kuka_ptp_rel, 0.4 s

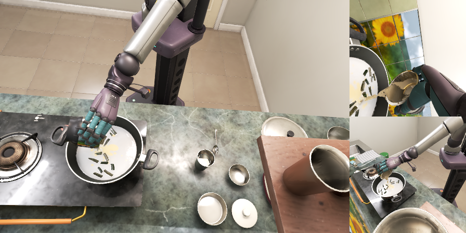R joints -69 46 -48 103 -4 -31 -3, 622 322 1133, 74 -9 -67, 48 77 42, 85, tips 18 -6 125, 20 95 126, 4 93 126, -13 91 122, -28 90 109. Torso joints 799. Camera 705 640 1724, -45 -28 -85, -70 70 14

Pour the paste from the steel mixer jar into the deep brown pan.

PTP_REL {A1 -1.17, A2 0.50, A3 -0.98, A4 0.09, A5 -0.49, A6 0.06, A7 -2.14}
GRIP(70.2)
